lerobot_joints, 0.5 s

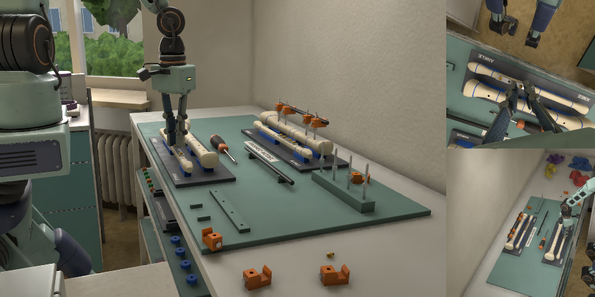R joints -68 27 -53 134 38 35 129, 348 121 83, 0 0 -100, -59 81 0, 16. Torso joints 347. Base. Camera 130 -842 357, 32 90 -29, 94 -34 0
{"j1.pos": -67.6, "j2.pos": 27.2, "j3.pos": -52.6, "j4.pos": 133.6, "j5.pos": 38.5, "j6.pos": 35.3, "j7.pos": 129.5, "grip.pos": 12, "t1.pos": 346.9, "forward.pos": 0.0, "left.pos": 0.0, "turn_left.pos": 0.0}

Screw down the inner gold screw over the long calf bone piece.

{"j1.pos": -55.0, "j2.pos": 21.8, "j3.pos": -37.7, "j4.pos": 134.1, "j5.pos": 26.3, "j6.pos": 30.7, "j7.pos": 83.1, "grip.pos": 12, "t1.pos": 346.8, "forward.pos": -0.1, "left.pos": 0.1, "turn_left.pos": 0.0}
